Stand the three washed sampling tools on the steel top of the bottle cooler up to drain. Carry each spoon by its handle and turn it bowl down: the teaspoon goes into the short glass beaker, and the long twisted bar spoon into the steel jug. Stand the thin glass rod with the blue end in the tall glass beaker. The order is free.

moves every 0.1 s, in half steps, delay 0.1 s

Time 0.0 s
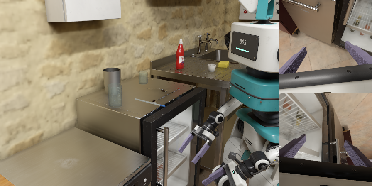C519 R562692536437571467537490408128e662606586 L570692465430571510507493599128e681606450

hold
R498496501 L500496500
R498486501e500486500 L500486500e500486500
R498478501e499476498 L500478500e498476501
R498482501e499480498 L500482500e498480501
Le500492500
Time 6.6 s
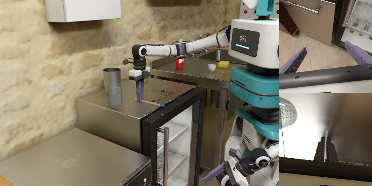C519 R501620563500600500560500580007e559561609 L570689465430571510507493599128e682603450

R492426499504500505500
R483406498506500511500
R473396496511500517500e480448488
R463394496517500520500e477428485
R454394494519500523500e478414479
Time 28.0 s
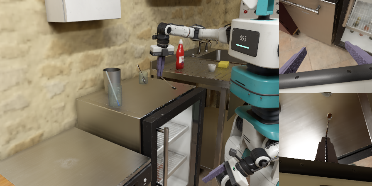C519 R527593600490598514591503541003e588541641 L570689465430571510507493599128e681602450

R417412522520460525500
R414412522519464529500
R411412521517468533500
R410412520515472537500
R408412521513476541500
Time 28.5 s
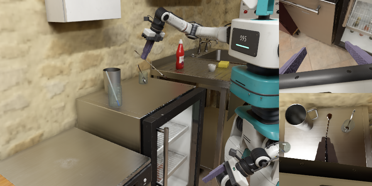C519 R503569607459588523569514571003e583537638 L570689465430571510507493599128e681602450

R407414522511480545500e514490507
R407414522509484549500e515492509
R408418521508490553500e515500509
R410426523507496556500
R421436524511504558500
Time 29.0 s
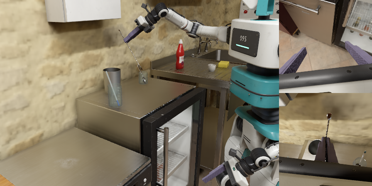C519 R477545613422558522547532582003e584535639 L570689465430571510507492599128e682603450

R434450521515512555500
R453466515515516547500
R469480513513518538500
R482490507512516527500
R491496505508512516500
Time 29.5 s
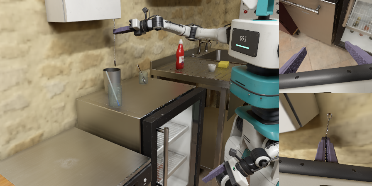C519 R463535618409517539542539582003e582540638 L570689465430571510507493599128e682603450

R497498503505506509500
hold
hold
hold
R499522498
R498546494
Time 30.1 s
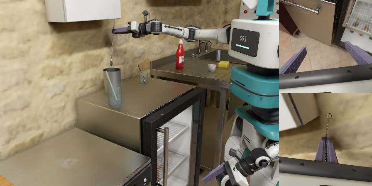C519 R463534618410510543543539581003e580542637 L570689465430571510507493599128e682603450

R498566491
R497576487
R497582487
R497584487
R498580488
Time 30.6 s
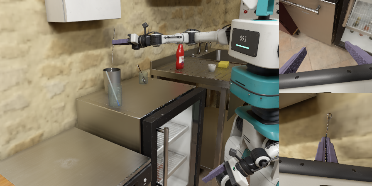C519 R462552616410510543543539581003e580547636 L570689465430571510507493599128e682603450

R498574488e491518489
R498562488
R499546493
R499532496499500498500
R499516498500500500540
